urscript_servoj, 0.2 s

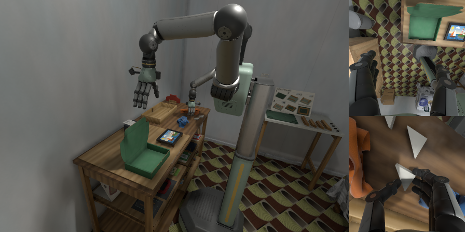R joints 81 69 -118 91 -53 -7 -12, 446 -493 59, 4 -4 -100, -54 84 -6, 22, tips 0 -21 145, 23 21 147, 0 19 147, -23 17 146. L joints 9 139 1 117 -73 48 -150, 366 445 523, 0 0 -100, 0 -100 0, 126, tips 0 76 145, 23 -74 147, 0 -74 147, -23 -74 147. Torso joints 859. Base. Camera -23 1080 798, 34 -84 -43, -91 -40 6
servoj([1.4179, 1.2065, -2.0576, 1.5835, -0.9197, -0.1175, -0.2040]) # right
rq_move(210) # right
set_thumb([0.000, -0.021, 0.145]) # right
set_index([0.023, 0.021, 0.147]) # right
set_middle([0.000, 0.019, 0.147]) # right
set_ring([-0.023, 0.017, 0.146]) # right
servoj([0.1506, 2.4305, 0.0159, 2.0347, -1.2806, 0.8364, -2.6102]) # left
rq_move(0) # left
set_thumb([0.000, 0.076, 0.145]) # left
set_index([0.023, -0.074, 0.147]) # left
set_middle([0.000, -0.074, 0.147]) # left
set_ring([-0.023, -0.074, 0.147]) # left
set_torso([0.859])
set_base([0.000, 0.000, 0.0000])

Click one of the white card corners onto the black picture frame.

servoj([1.4336, 1.2156, -2.0484, 1.5949, -0.9452, -0.1160, -0.2026]) # right
rq_move(217) # right
set_thumb([0.000, -0.019, 0.144]) # right
set_index([0.023, 0.019, 0.147]) # right
set_middle([0.000, 0.017, 0.147]) # right
set_ring([-0.023, 0.017, 0.147]) # right
servoj([0.1486, 2.4309, 0.0169, 2.0335, -1.2800, 0.8364, -2.6098]) # left
set_base([0.000, 0.000, -0.0003])
